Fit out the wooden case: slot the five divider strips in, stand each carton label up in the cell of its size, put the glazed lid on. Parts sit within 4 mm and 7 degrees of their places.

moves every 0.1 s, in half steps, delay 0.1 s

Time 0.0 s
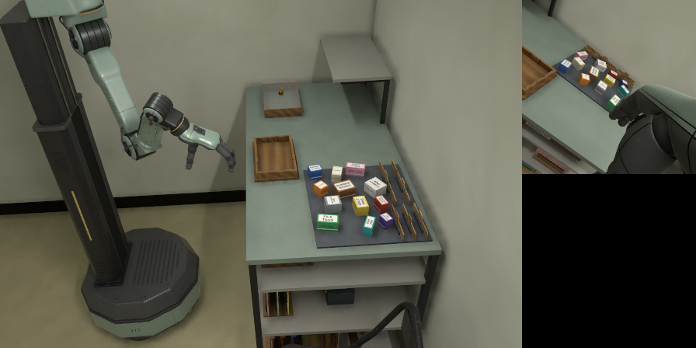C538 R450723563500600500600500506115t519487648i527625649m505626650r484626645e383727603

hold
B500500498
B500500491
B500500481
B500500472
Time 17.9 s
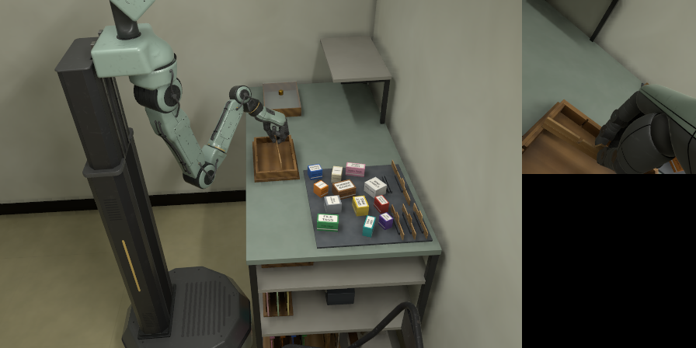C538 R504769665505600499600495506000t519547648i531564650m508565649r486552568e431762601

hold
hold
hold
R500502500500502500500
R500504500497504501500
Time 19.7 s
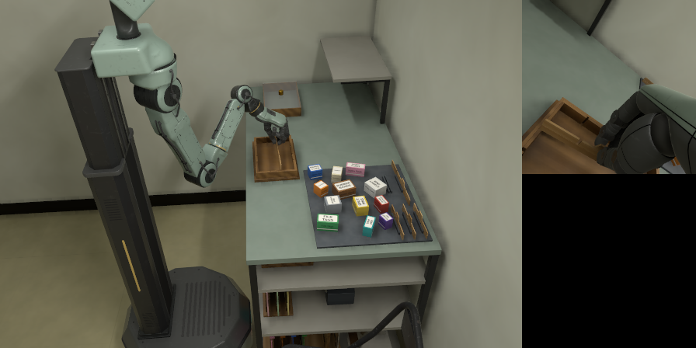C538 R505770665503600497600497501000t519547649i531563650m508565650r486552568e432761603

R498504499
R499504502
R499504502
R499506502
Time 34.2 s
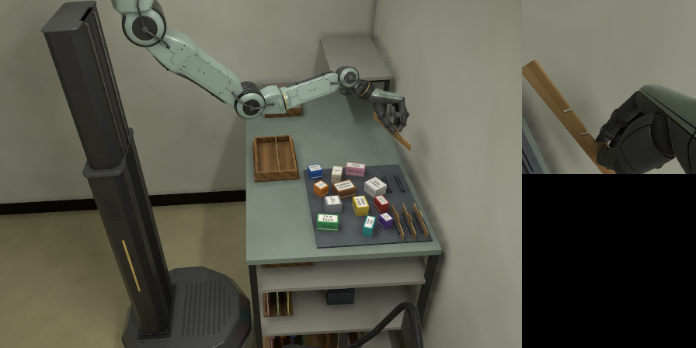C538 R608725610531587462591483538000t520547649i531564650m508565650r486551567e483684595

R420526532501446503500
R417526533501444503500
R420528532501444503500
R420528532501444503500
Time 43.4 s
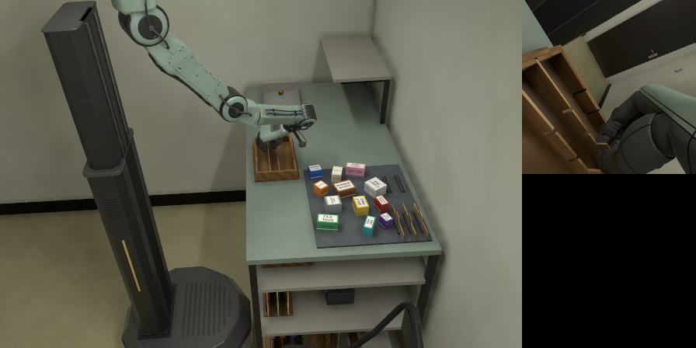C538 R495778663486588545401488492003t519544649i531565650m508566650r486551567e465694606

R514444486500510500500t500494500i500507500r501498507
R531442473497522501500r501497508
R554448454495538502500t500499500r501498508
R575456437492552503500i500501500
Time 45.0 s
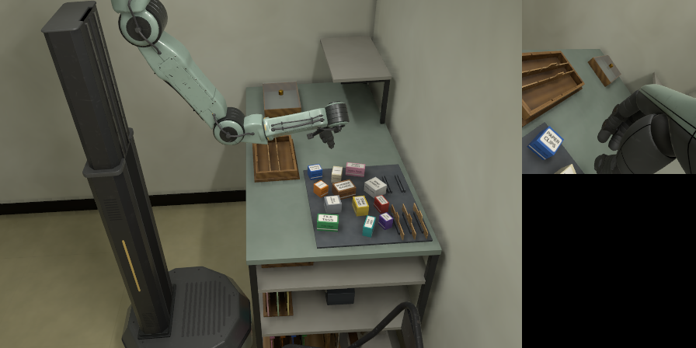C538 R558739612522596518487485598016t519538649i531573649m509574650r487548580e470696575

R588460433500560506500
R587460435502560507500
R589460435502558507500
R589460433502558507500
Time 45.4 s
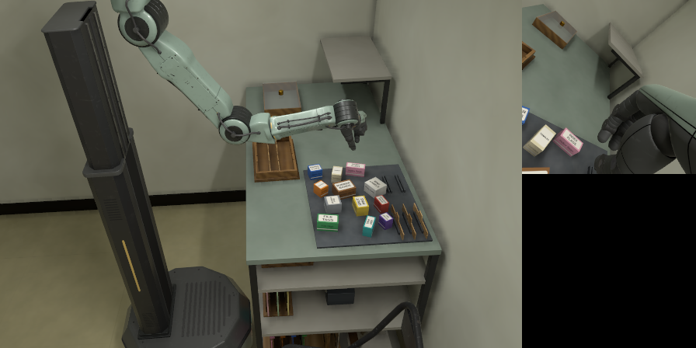C538 R577731596521597509532484593016t519538649i531573649m509574650r487548580e477691570

R588462433504558506500
R588462433505560504500
R588460431505560504500
R589460433505558504500
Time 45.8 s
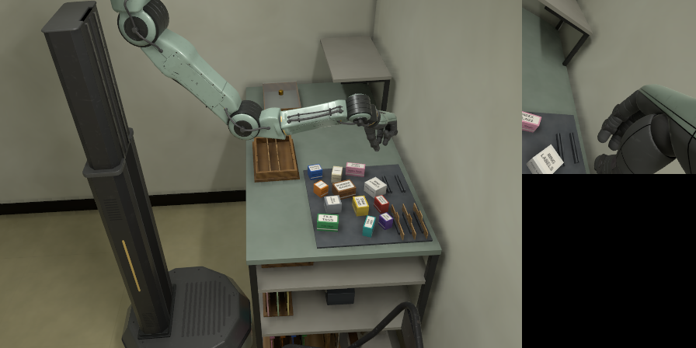C538 R596722581518598504571484569016t519538649i531573649m509574650r487548580e485683566

R589462433506558502500
R587462435506558502500
R582462437504556500500
R573466444504550500500
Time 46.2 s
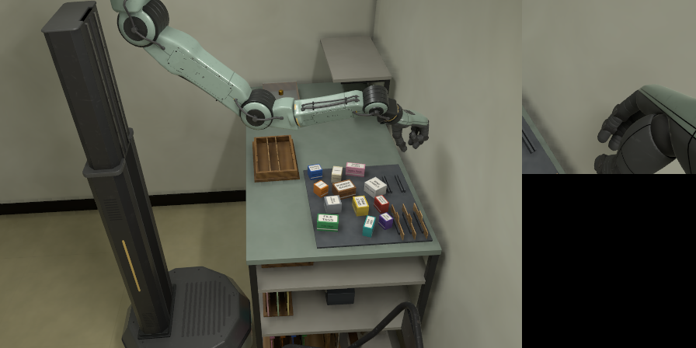C538 R615713565516599503594484530016t519538649i531573649m509574650r487548580e496670564

R556474459503538499500
R540482473501526498500
R519492488
hold
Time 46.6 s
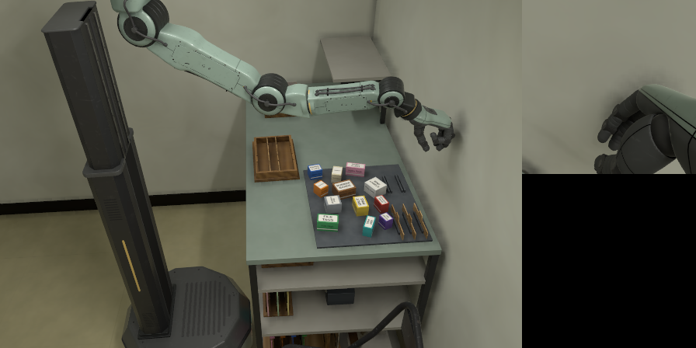C538 R626708556517599502598483506016t519538649i531573649m509574650r487548580e502661563

R499502504498500499500
hold
hold
hold
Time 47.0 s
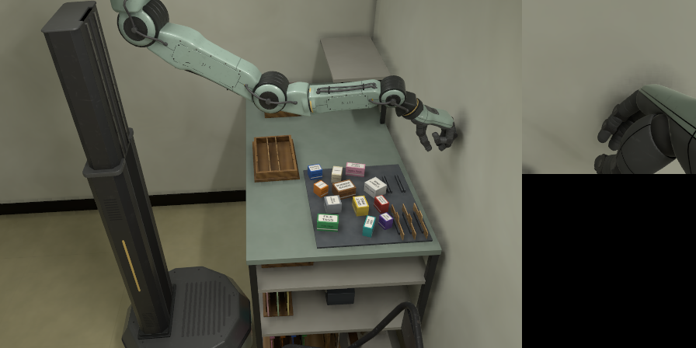C538 R626708556517599501598483505016t519538649i531573649m509574650r487548580e502661563

hold
R500502500
R500508500e500508500
R500516500e500518500
R500528500e499528502
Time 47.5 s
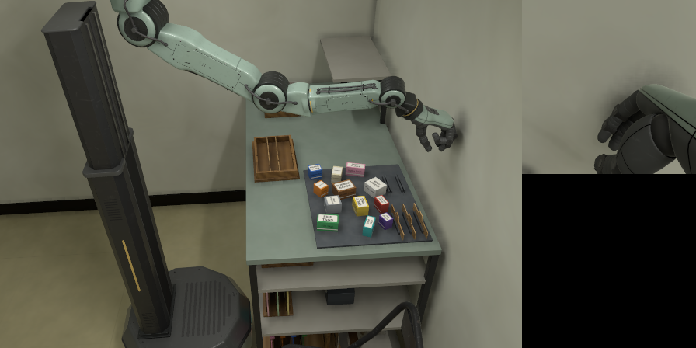C538 R626709556517599501598483505016t519538649i531573649m509574650r487548580e502662563

R500534500e499536502
R500542500e499542502
R500550500e499544502
R500552500e499544502
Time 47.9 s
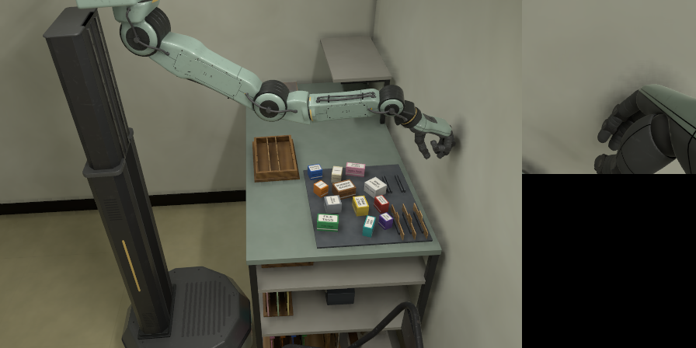C538 R626717556517599501598483505016t519538649i531573649m509574650r487548580e502669563

R500548500e499544502
R500546500e499544502
R500544500e499544502
R500542500e499544502
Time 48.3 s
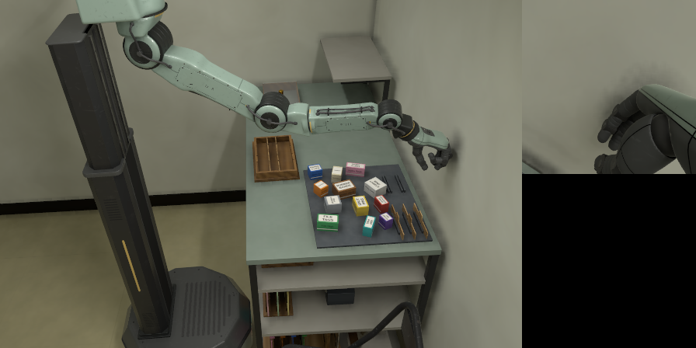C538 R626729556517599501598483505016t519538649i531573649m509574650r487548580e502681563

R500542500e499544502
R500542500e499544502
R500544500e499544502
R500544500e500544500
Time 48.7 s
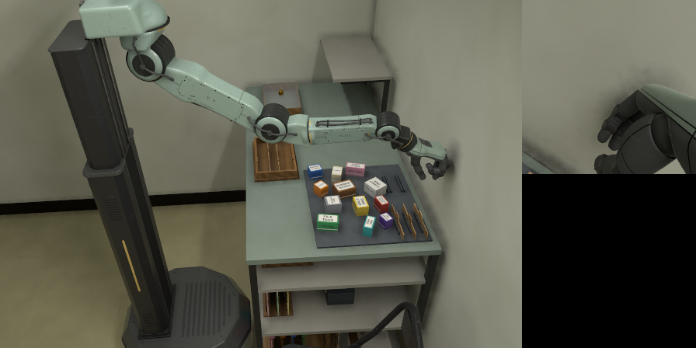C538 R626739556517599501598483505016t519538649i531573649m509574650r487548580e502691563

R500542500e500544500
R500542500e499544502
R500542500e499544502
R500542500e499544502
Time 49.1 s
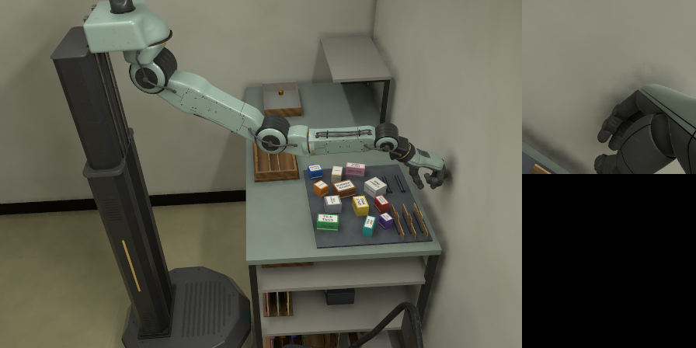C538 R626749556517599501598483505016t519538649i531573649m509574650r487548580e502701563

R500544500e499544502
R500544500e499544502
R500544500e499544502
R500544500e499544502
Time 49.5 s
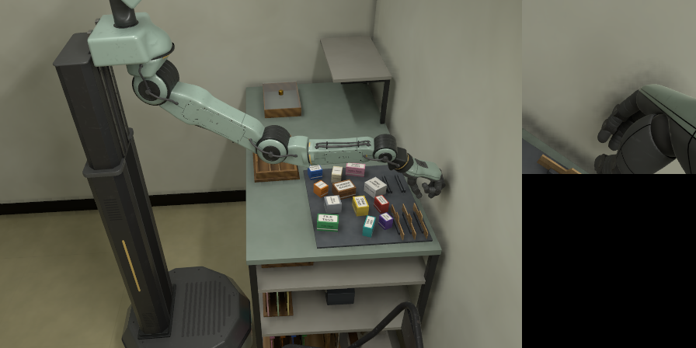C538 R626759556517599501598483505016t519538649i531573649m509574650r487548580e502711563

R500542500e499544502
R500542500e499546502
R500538500e499546502
R500532500e500544500
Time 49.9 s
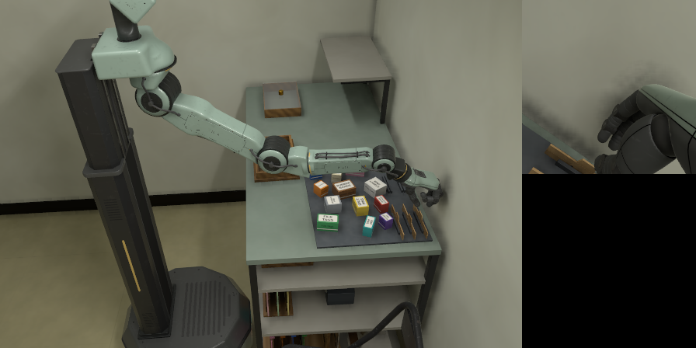C538 R626768556517599501598483505016t519538649i531573649m509574650r487548580e502721563

R500524500e500534500
R500516500
hold
hold
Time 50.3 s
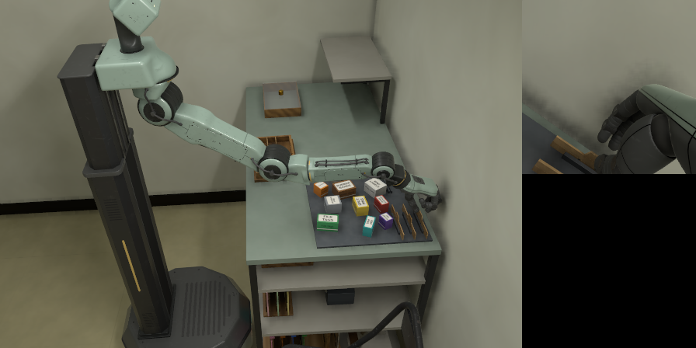C538 R627773556517599501598483505016t519538649i531573649m509574650r487548580e503725563

hold
hold
R499514502t500504500i500498500m500497500
R497526501500502500500t500506500i500496500m500495500
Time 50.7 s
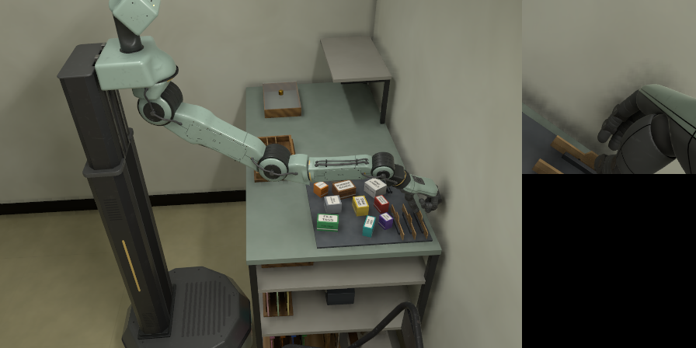C538 R627774556517599501598483505015t519539649i531573649m509573650r487548580e502725563

R498530499
R500524500t500505500i500496500m500495500
R500514500t500505500i500496500m500495500
Rt500505500i500496500m500495500
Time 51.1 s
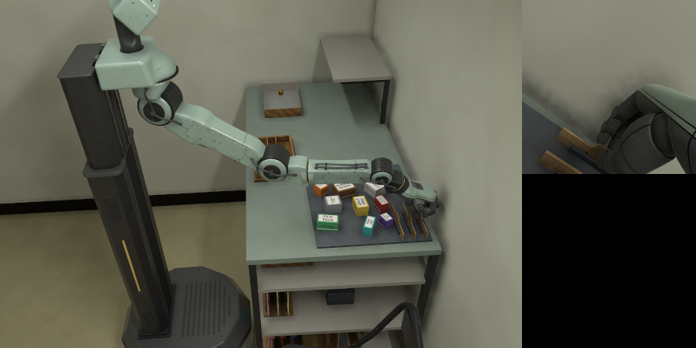C538 R626779556517599501598483504003t519545649i531568650m509567650r487548580e502726564

Rt500505500i499496500m500495500
Rt500500499i499496500m499500499
Rt500505498i499499499m499497498
Rt501511496i499497498m499495497r500501498
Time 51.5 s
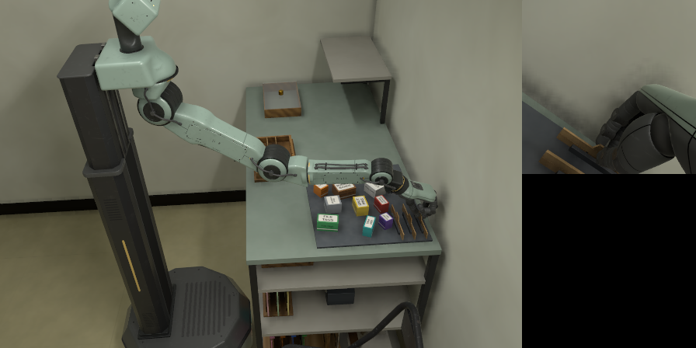C538 R626779556517599501598483504000t519546649i531565650m508566650r487548580e502726564

Rt502517495i499496498m500493497r500500496
R500496500t502517494i499494498m499492497
R500482500r500500496
R502466501r500500497
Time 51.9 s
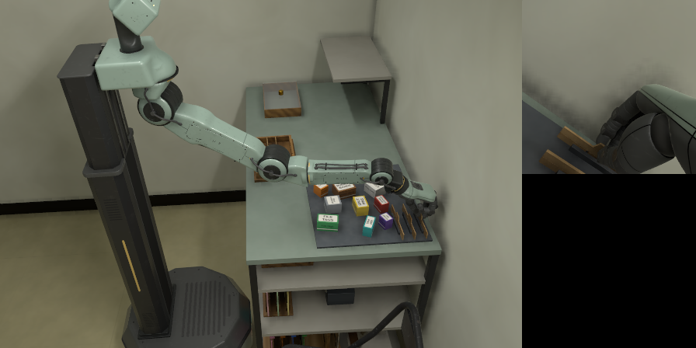C538 R626777556517599501598483504000t519549649i531566650m508565650r487548575e502726564

R502450501498504499500t501515495r500500497
R498438506498508499500m500492496r500500497
R479446522497504501500
R462460539497496503500r500501497
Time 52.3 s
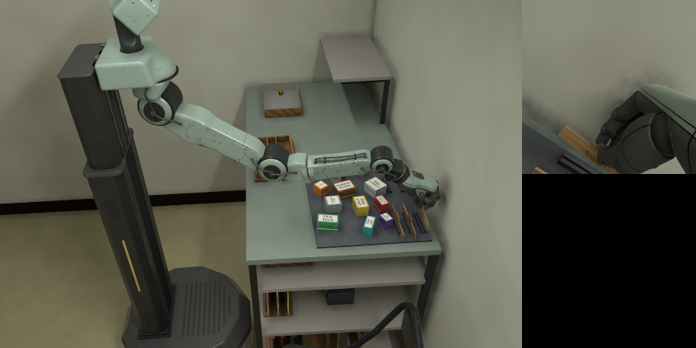C538 R625765558517598499598483501000t519548649i531566650m508565650r487548572e501728566

R446478552497492503500
R435490563497492503500
R426498570496492505500r499501498
R422498575496494505500
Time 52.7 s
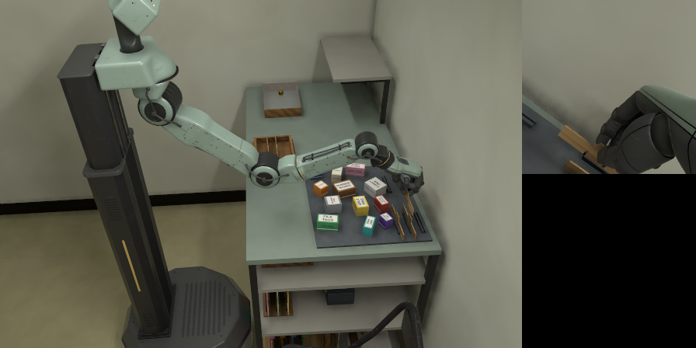C538 R613762569516599498598484506000t519548649i531566650m508565650r487549570e495737570

R421500579496498505500
R422500582495502507500r500502499
R424498582493506508500
R423496584491510507500
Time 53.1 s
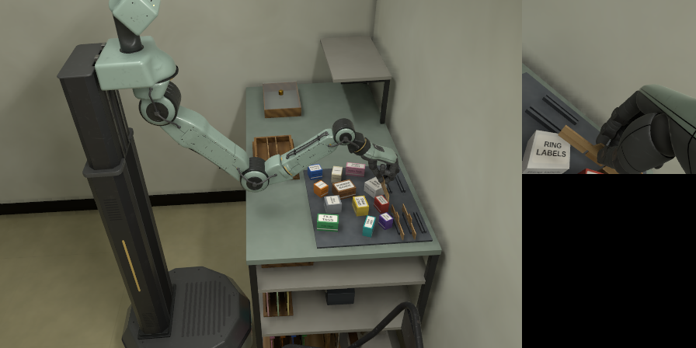C538 R596761587514599494599487507000t519548649i531566650m508565650r486551568e484749579

R425496585491514507500
R426496583491518507500
R428496584491522507500
R427496586491524507500
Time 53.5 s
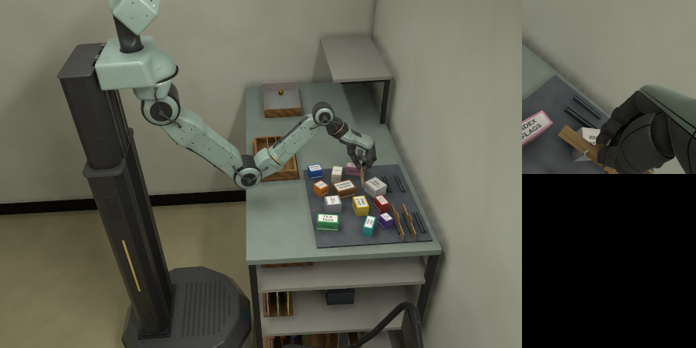C538 R578760607508599485599491493000t519548649i531566650m508565650r486552567e475755594

R427496586489522507500
R425496585489520507500
R425496585492516505500
R424496582492512505500
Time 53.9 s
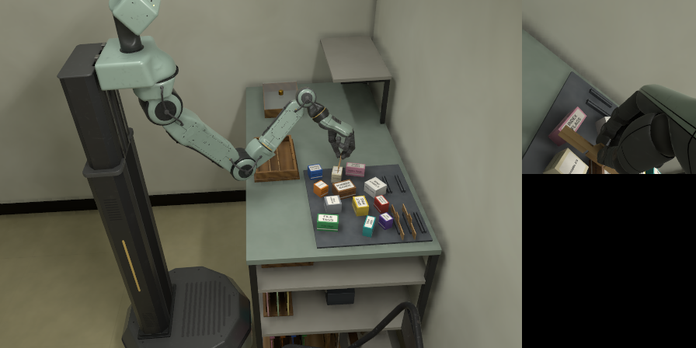C538 R561759625502597478597493478000t519548649i531566650m508565650r486552567e469755607

R423498580492506503500
R421498579493498502500
R417500578494488500500
R414502574496478499500
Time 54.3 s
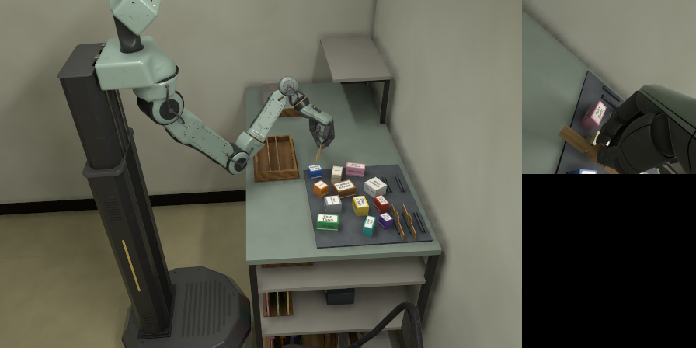C538 R544758642502596473598492480000t519548649i531566650m508565650r486552567e460757616

R414502570499466497500
R416504564501456498500
R421506556503448499500
R431504547507444498500
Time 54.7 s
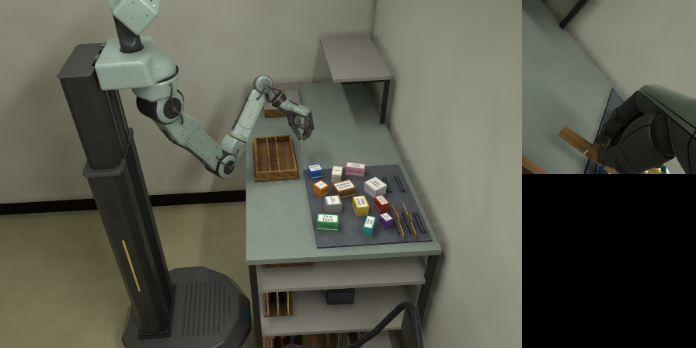C538 R528759656512596474599490506000t519548649i531566650m508565650r486552567e450762616

R441504537509444499500
R447506531508444501500
R453506527507444503500t500514495
R459506523507442505500
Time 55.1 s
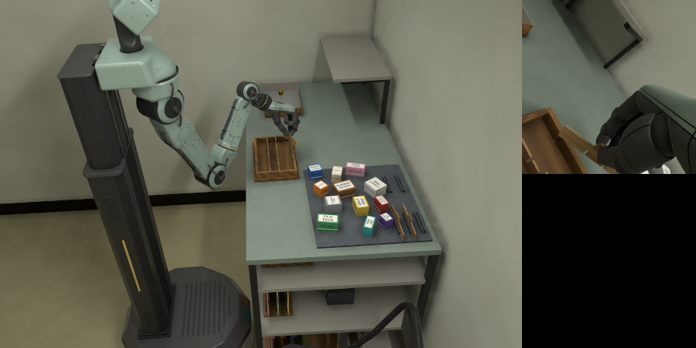C538 R514760665522597488586487550000t519548649i531566650m508565650r486552567e439769607

R462506520509442505500
R467504520508444507500
R470504518505444508500
R472504517505442508500
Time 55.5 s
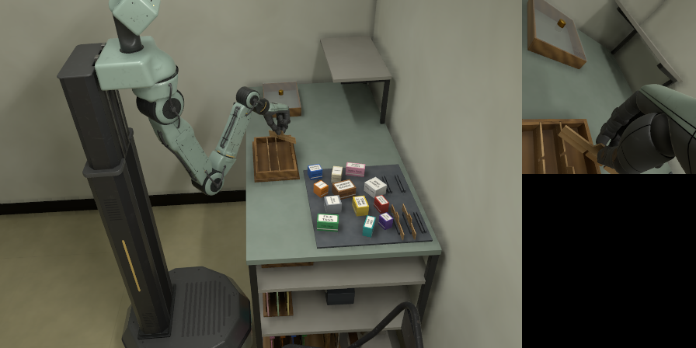C538 R507761669520598500562487578000t519548649i531566650m508565650r486552567e439770602

R475506514505444510500
R478506513503448510500
R482510513503454510500
R488514510501460509500
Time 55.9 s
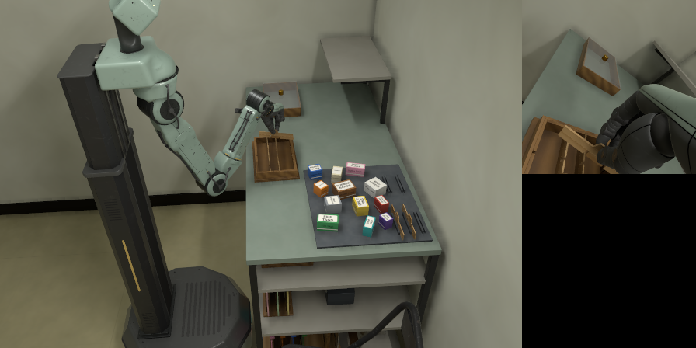C538 R500763673511599509523488597000t519548649i531566650m508565650r486552567e444769600

R493516506500464506500
R497516501500470506500
R501516498500476506500
R501518498500480506500
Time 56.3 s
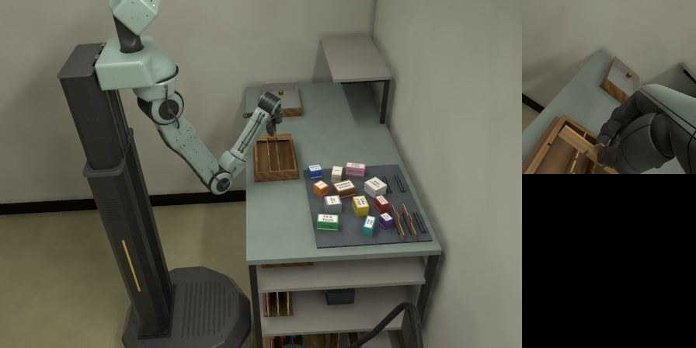C538 R499766674505599511500489599000t519548649i531566650m508565650r486552567e448768600

R500514500499488504500
R500506500
hold
R500500500
hold
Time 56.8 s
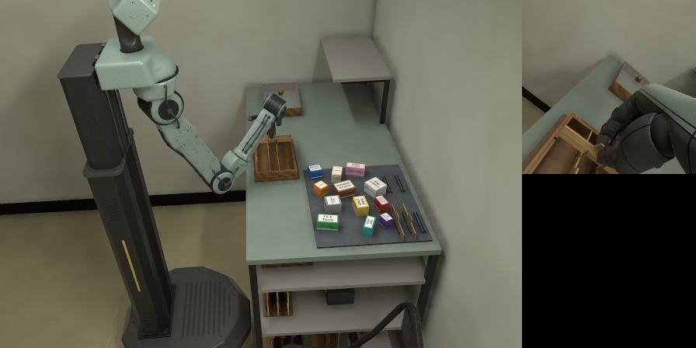C538 R499768674502599510495490599000t519548649i531566650m508565650r486552567e449767601

hold
R500502500502498501500
R499504497503496499500
R499506497501494498500
R501506498501494498500
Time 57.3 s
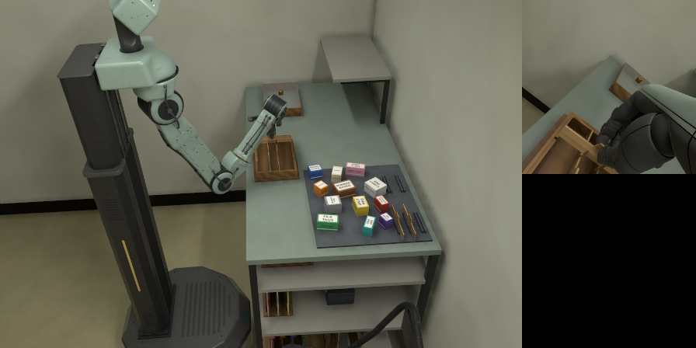C538 R499769674503599511493489599000t519548649i531566650m508565650r486552567e448768600

hold
hold
hold
R498500499
R497502501
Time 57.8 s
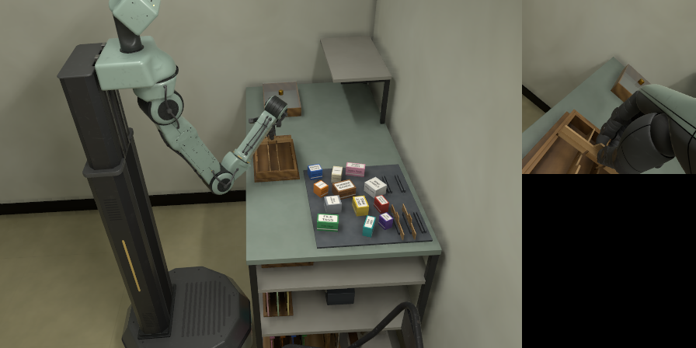C538 R499770674503599512491489599000t519548649i531566650m508565650r486552567e448768600

R499504502
R500504500
R499504497
R499504497
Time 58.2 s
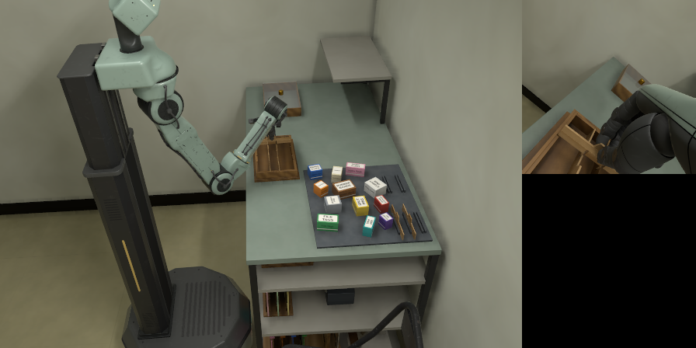C538 R499770674503599511491489599000t519548649i531566650m508565650r486552567e448768599

R498504499
R498504499
R500504500
R500504500
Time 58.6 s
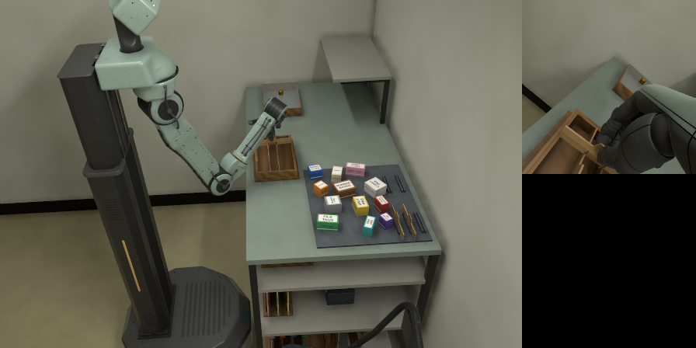C538 R499771674503599512491489599000t519548649i531566650m508565650r486552567e447768599

R500504500
hold
hold
Rt499514495i498493497
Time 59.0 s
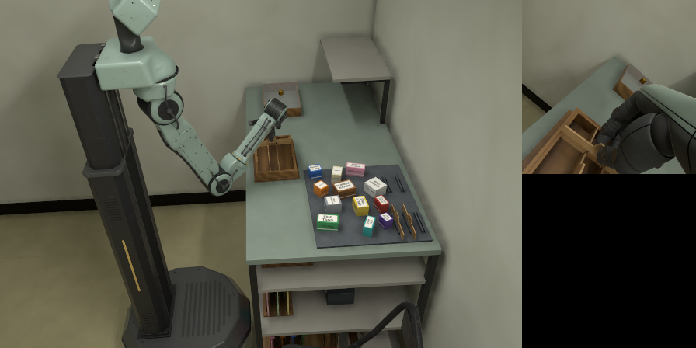C538 R499772674503599511491489599000t519548649i531566650m508565650r486552567e447768599

hold
hold
R500510500501500503500
R502520501500500504500
R502522501
